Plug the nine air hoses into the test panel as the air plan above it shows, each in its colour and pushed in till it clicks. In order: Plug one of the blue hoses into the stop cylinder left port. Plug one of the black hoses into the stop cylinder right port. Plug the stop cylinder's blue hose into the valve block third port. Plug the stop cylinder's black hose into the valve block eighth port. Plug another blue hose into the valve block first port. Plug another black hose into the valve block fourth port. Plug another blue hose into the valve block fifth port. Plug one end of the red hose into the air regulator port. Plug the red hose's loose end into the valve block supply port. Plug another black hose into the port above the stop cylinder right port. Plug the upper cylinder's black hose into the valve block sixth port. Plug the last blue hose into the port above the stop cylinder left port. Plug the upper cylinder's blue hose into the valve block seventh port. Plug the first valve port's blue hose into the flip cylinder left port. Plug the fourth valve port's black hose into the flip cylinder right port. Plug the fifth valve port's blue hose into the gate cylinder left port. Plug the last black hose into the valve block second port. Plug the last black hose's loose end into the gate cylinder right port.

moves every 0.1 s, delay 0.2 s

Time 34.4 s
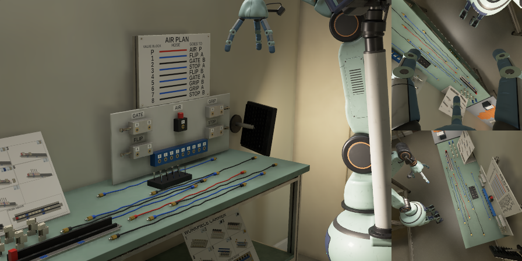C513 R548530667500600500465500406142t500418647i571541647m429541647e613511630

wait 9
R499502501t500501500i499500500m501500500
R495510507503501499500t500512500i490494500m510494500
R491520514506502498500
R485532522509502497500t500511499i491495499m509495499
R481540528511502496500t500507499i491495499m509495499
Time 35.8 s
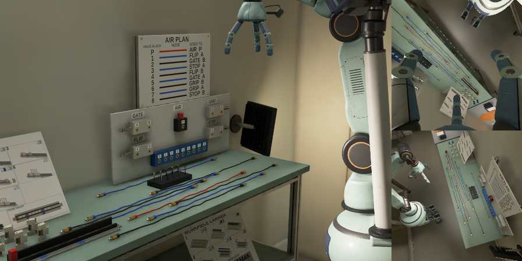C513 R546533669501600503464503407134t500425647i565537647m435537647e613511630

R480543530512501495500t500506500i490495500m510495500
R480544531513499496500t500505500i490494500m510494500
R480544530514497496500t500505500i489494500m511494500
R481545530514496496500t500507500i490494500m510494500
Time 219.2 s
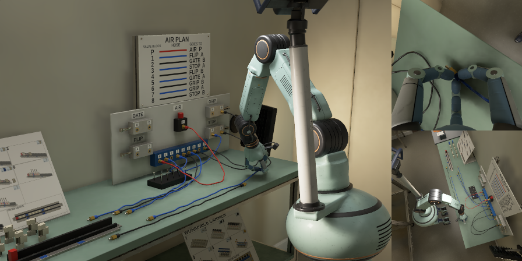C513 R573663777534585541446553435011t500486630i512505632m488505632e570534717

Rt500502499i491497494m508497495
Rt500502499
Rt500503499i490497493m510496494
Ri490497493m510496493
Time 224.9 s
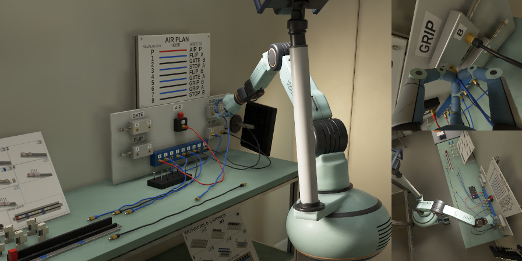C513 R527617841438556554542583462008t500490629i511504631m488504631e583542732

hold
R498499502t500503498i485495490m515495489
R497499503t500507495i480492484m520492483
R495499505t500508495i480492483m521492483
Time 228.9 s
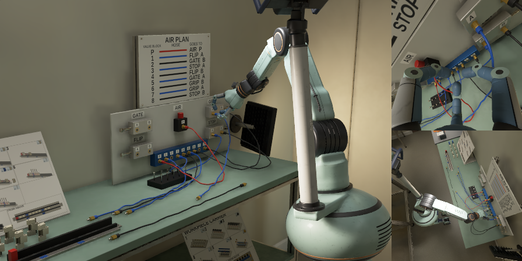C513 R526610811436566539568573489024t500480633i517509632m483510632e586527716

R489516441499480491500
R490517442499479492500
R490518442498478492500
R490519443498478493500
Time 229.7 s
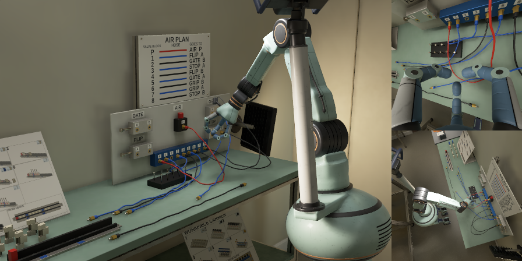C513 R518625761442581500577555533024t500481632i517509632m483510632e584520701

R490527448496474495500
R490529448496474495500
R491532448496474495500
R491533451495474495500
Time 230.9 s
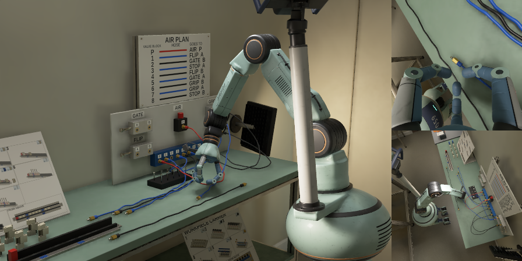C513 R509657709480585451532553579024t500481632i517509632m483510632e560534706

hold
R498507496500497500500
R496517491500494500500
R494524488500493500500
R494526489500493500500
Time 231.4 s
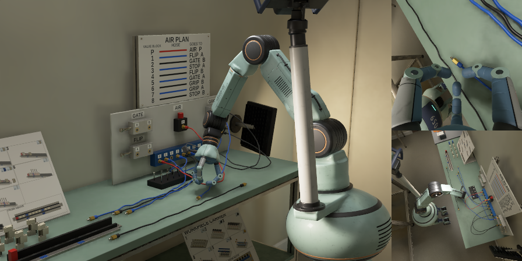C513 R509659708482585450530553580024t500481632i517509632m483510632e559535706

R496521491
R498513495t500504500i496498500m504498500
R500506498500500501500
R501504499t500504501i496499501m504498501
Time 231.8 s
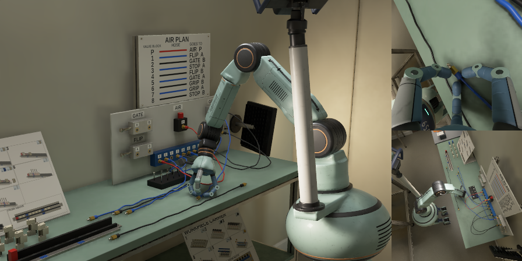C513 R507669704486585449524553582023t500481632i517509632m483510632e552541708

R500504499t500504501i496499501m504499501
Rt500499500i495499500m504499500
R500505499i495498500m500501500
Ri497499500
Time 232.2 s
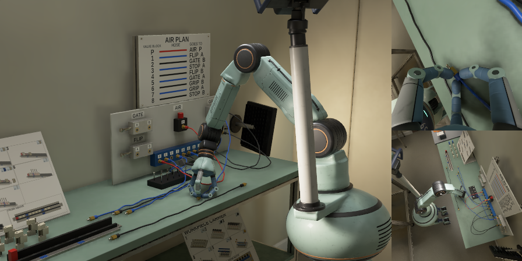C513 R507669704485585449523553582014t500485632i513506633m487507633e551542708

R500501499t500503499i496499497m505500498
R500495500t500504499i496500497
R501487502m505499498
R502481505t500502499i495499496m506498497
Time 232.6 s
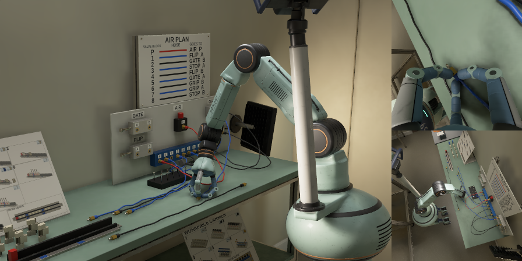C513 R507669704485585449523553582012t500484632i511505633m487506632e551542708

R502481506i494498495
R501483505t500502499i493498495m507498496
R501490503i492497494m508497495
R500496501t500502499i491497494
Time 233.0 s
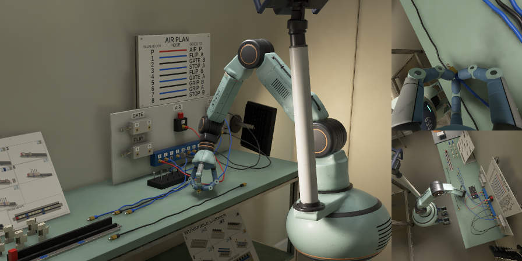C513 R507662706485585449523553582010t500487630i511505632m488505632e555538707

Rt500502499i490497493m509497494
Rt500503498i490496493m509497494
R500499500m510496494
R496489504504502501500t500504498i489496492m511496493
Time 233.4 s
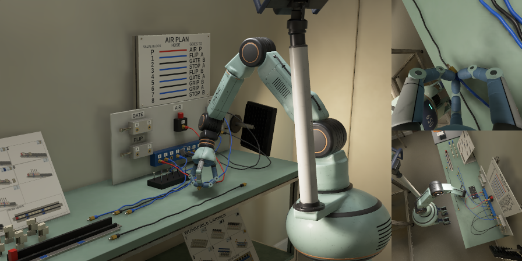C513 R507660706485585449523553582009t500488630i511504632m488505632e556537706

R491477509510504503500i488495491
R485469518515508504500i487495491m512495492
R479468530517512505500t500505497
R476477542517515505500
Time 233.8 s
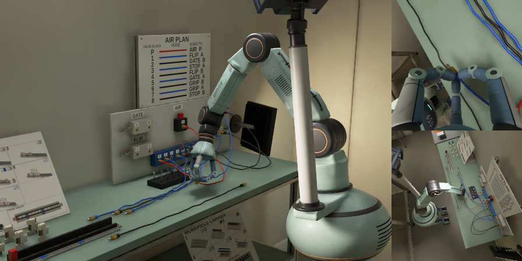C513 R505654709481589458525546585009t500488630i512505632m488505632e559532703

R475489548516517505500i487495490m512495491
R477493552515518506500
R481490552514518506500
R488481549513519508500
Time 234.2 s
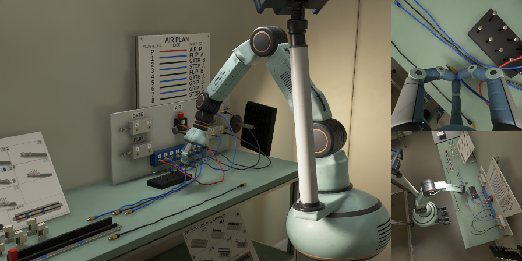C513 R494645729468594487543527586009t500488630i512504632m488505632e564527698

R494471544513520510500
R502461538513519511500
R508455532513518511500
R514454531512518512500
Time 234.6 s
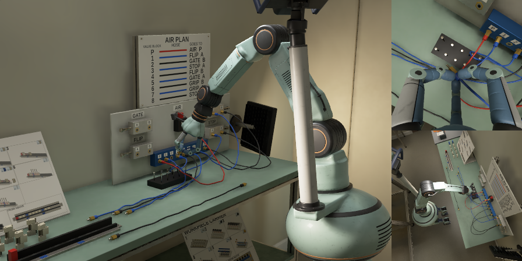C513 R489635750456589514563519575009t500488630i512504632m488505632e567525698

R519457533511518513500
R523466538510519512500
R526475543509520512500
R528488544507519510500
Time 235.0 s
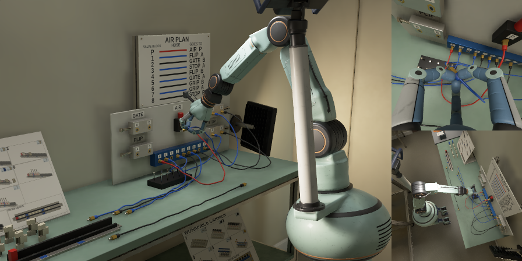C513 R496615765449575541578521559009t500488630i512504632m488505632e578518691

R529499545505517508500
R529510546504516508500
R528521547503516509500
R525532546502516509500
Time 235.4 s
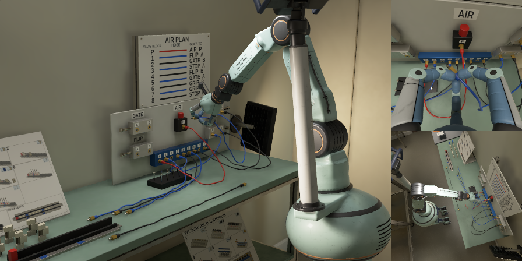C513 R507610784452563561588528539009t500488630i512504632m488505632e581517692

R521542543501514509500
R515549537500512508500
R512555532500511508500
R509557529500509509500
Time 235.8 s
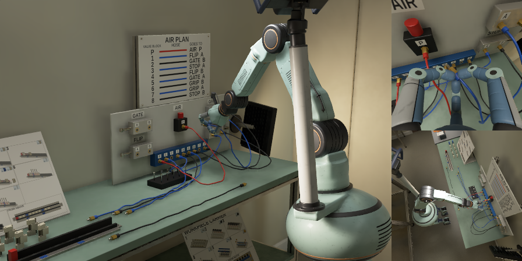C513 R517624803458556572589540521009t500488630i512504632m488505632e575525705

R506554526499507509500
R501550522499505508500
R495544517500503507500t500504498
R490533512501501506500
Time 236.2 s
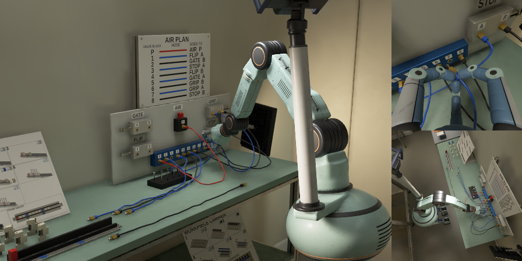C513 R520646815460551576585552509009t500488630i512504632m488505632e568540722

R490518509501501504500t500506497i486494490m513494491
R493507505501500503500
R497503502
hold
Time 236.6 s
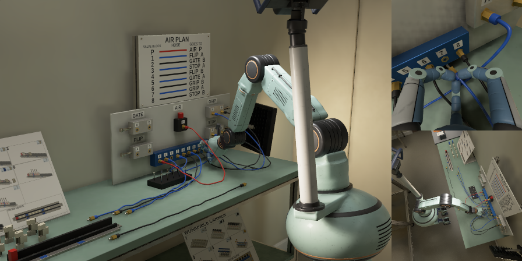C513 R516657821458547577581558508009t500488630i512504633m488505632e563553731

hold
hold
hold
hold
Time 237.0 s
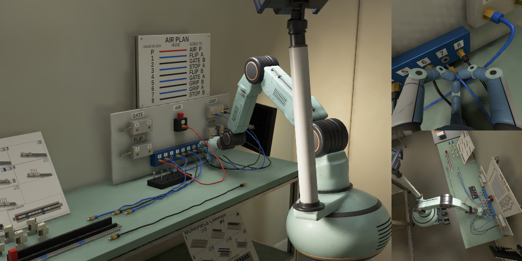C513 R516657821457547577580559508009t500488630i512504633m488505632e563555732

hold
R499500501501502501500
R498500502501503503500
R497500503501503503500
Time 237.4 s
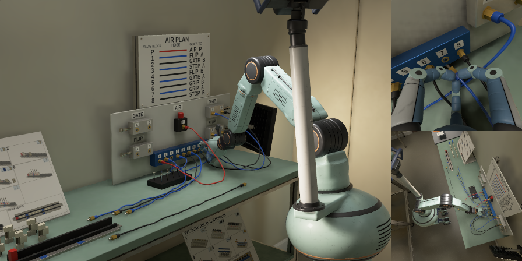C513 R516657821458547578580559508009t500488630i512504633m488505632e563555732

R497500503501503502500
R496500504
R494500505
R494499504
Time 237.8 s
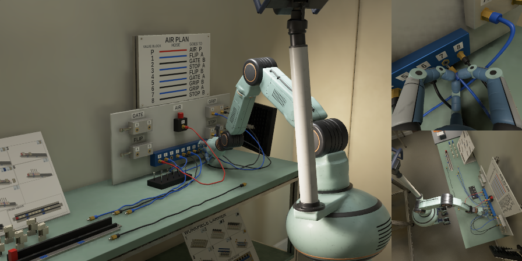C513 R514657822459544580578562506009t500488630i512504633m488505632e562556732

R495498502
R495497501
R494496500
R494496500
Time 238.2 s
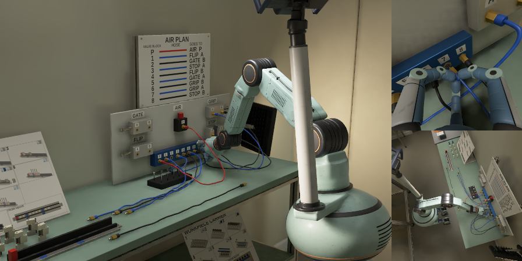C513 R513657823460544580578562505008t500489630i511505633m488505632e561557732

R494496500
hold
hold
hold
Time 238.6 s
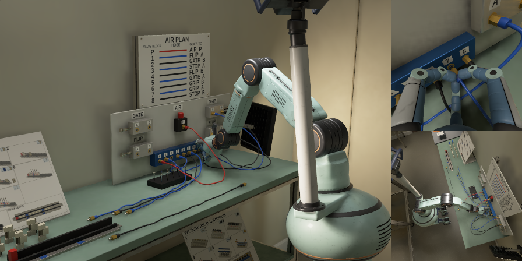C513 R511656823460544580578562505007t500491629i511505633m488504632e561556731

R496497500t500508495i480490484m519491485
R495495499t500510493i478489481m522490482
R495495501t500511492i477488480m522490481
R494498503m523490481
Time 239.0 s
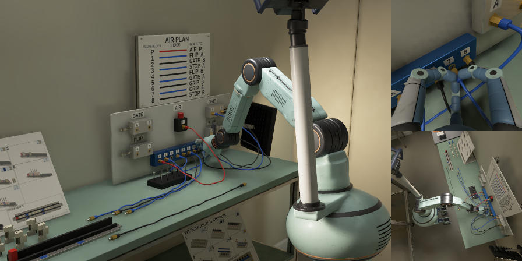C513 R511655823460544580578562505007t500491629i511505633m488504632e560556731

R492499505
R489499507t500510493m523489481
R487499509
R486499510
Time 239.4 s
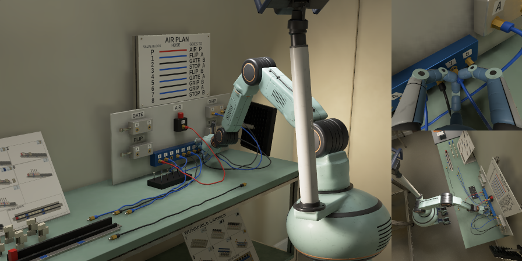C513 R510654824460544580578562505006t500493628i512505633m488505632e560556731

R486499510
hold
R495499502
R500499498
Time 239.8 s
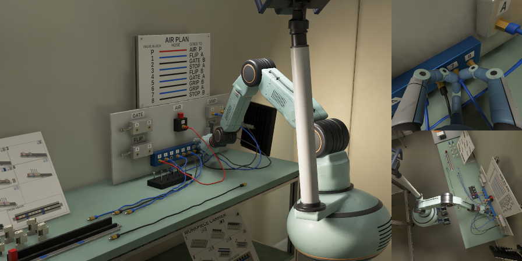C513 R509654825460545580578562505005t500495628i512507633m488506632e560557731

R500499498i475486479m524487480
R499499498
hold
Rt500511492i475487477m524488478
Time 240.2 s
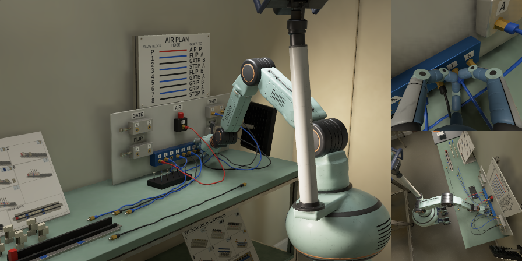C513 R509655824460544580578562505005t500494629i511505634m489505634e560556731

R500500500
hold
hold
hold
